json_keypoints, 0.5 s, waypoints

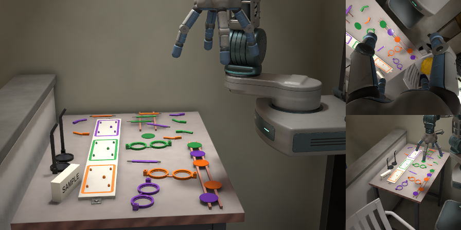R 343 188 314, 0 0 -100, 0 100 0, 160, tips 0 -93 158, 93 0 158, 0 93 158, -93 0 158. Base. Camera 569 1222 494, -11 -94 -31, -99 12 0
{"arm": {"points": [342.9, 187.7, 434.0, 343.4, 97.6, 314.0, 343.3, 278.0, 314.0], "thumb": [0.0, -93.3, 157.6], "index": [93.1, 0.0, 157.6], "middle": [0.0, 93.1, 157.6], "ring": [-93.1, 0.0, 157.6]}, "base": [0.0, 0.0, 0.000]}

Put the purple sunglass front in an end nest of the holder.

{"arm": {"points": [346.2, 187.7, 432.5, 346.2, 97.5, 312.5, 346.2, 277.9, 312.5]}, "base": [29.1, 0.0, 0.000]}
